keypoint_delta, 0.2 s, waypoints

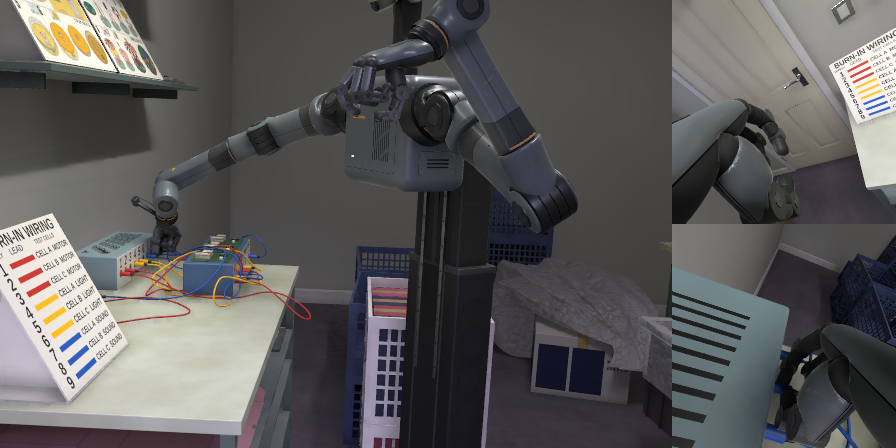R -526 454 2109, -28 96 -3, 22 10 97, 0, tips 15 38 107, 25 57 110, 6 45 64, -14 43 57. L 47 9 1080, -19 98 -7, 92 20 35, 10, tips 18 -28 107, 26 -65 109, 6 -44 75, -13 -40 67. Base. Camera 1307, 1 16 99, 100 -4 0

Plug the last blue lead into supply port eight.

R499500497499500499499500499t500499500i500501500m500500500r500500500 L499500499504501503496499499t500500499i500499500m500500500r500499500 B500500501
